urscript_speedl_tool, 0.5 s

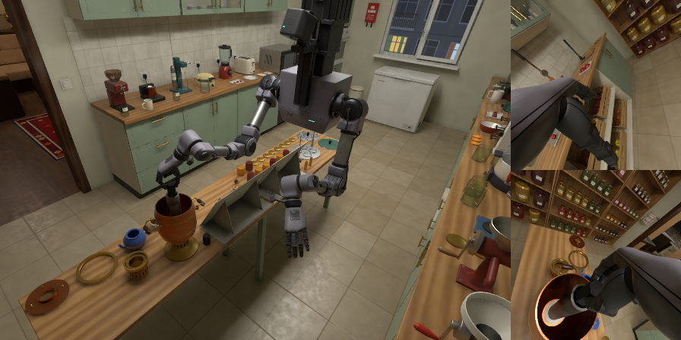R -337 718 940, 0 100 0, -97 0 -24, 28, tips 14 24 124, 22 68 125, 5 68 125, -12 43 56, -28 41 51. L 168 797 704, 17 97 -19, 12 17 98, 96, tips 15 12 123, 26 -105 124, 5 -106 125, -16 -106 122, -40 -102 103. Base. Camera 1117, 2 55 83, 100 -4 0

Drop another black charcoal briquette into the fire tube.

speedl(in_tool([0.000, 0.000, 0.019, 0.00, 0.00, 0.00]), a=5) # right
rq_move(220) # right
set_thumb([0.000, 0.000, 0.000]) # right
set_index([0.000, 0.000, 0.000]) # right
set_middle([0.000, 0.000, 0.000]) # right
set_ring([0.000, 0.000, 0.000]) # right
set_little([0.000, 0.000, 0.000]) # right
speedl(in_tool([0.000, 0.000, 0.000, 0.00, 0.00, 0.00]), a=5) # left
rq_move(0) # left
set_thumb([0.000, 0.000, 0.000]) # left
set_index([0.000, 0.000, 0.000]) # left
set_middle([0.000, 0.000, 0.000]) # left
set_ring([0.000, 0.000, 0.000]) # left
set_little([0.000, 0.000, 0.000]) # left
set_base([0.000, 0.000, 0.000])
